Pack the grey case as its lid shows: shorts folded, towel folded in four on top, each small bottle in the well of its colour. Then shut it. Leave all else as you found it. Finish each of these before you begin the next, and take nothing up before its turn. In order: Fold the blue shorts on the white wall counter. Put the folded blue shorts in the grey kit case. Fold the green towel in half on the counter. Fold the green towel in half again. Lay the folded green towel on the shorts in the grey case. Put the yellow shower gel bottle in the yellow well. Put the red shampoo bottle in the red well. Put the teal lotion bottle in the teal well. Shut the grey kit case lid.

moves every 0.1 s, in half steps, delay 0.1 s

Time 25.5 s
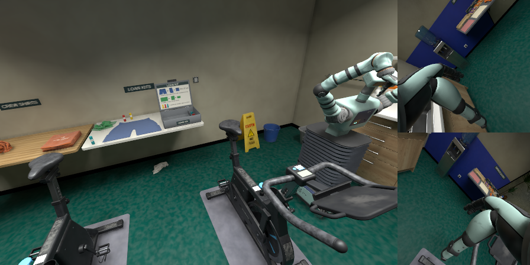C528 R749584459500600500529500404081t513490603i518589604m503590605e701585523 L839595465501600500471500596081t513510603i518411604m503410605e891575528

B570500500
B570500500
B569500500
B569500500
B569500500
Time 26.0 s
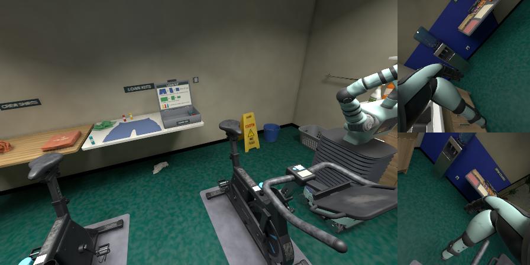C528 R761584421500600500529500404081t513490603i518589604m503590605e712585485 L850595427501600500471500596081t513510603i518411604m503410605e902575490

B568500500
B566500500
B565500500
B564500500
B562500500
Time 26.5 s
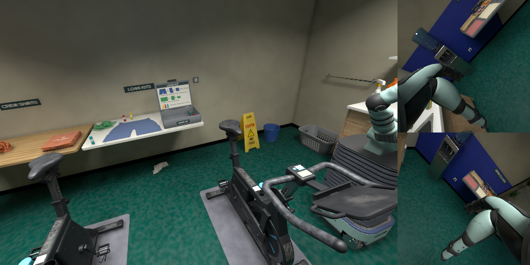C528 R772584385500600500529500404081t513490603i518589604m503590605e723585449 L861595391501600500471500596081t513510603i518411604m503410605e913575454

B561500500
B559500500
B557500500
B555500500
B553500500
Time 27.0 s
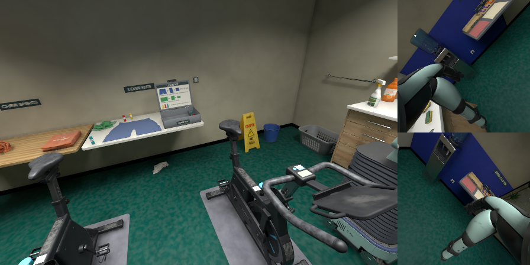C528 R782584353500600500529500404081t513490603i518589604m503590605e733585417 L871595359501600500471500596081t513510603i518411604m503410605e923575422

B550500500
B547500500
B545500500
B542500500
B539500500
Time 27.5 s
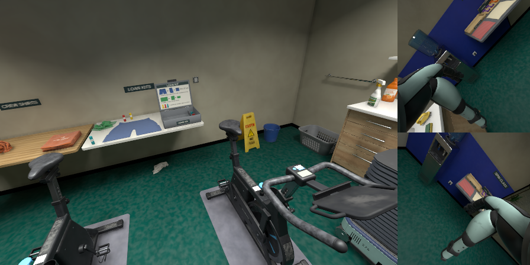C528 R790584327500600500529500404081t513490603i518589604m503590605e741585390 L879595332501600500471500596081t513510603i518411604m503410605e931575395

B537500500
B534500500
B530500500
B527500500
B524500500
